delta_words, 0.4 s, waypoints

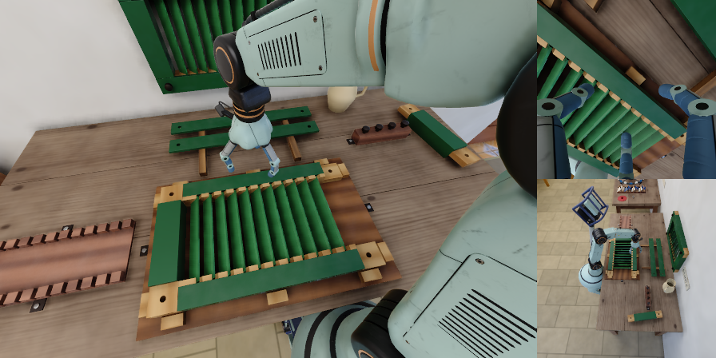R -40 403 326, -2 100 1, 92 1 38, 101, tips 0 -59 147, 50 29 146, -51 29 147. Base. Head -11 56. Camera 517, 0 83 56, 100 0 0

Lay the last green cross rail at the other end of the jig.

R right 101 down 4 away 33 ccw 29 open 1t500500500i500500500m500500500 B500500500
